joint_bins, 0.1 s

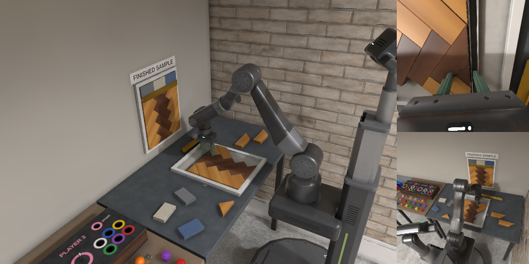R joints -2 47 79 1 61 -88, 578 -45 39, -13 0 -99, 99 -1 -13, 49. Torso joints 407. Base. Camera -152 1126 946, 49 -72 -49, -84 -54 -5

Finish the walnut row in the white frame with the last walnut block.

128 128 128 128 128 128 113 128 128 128 128
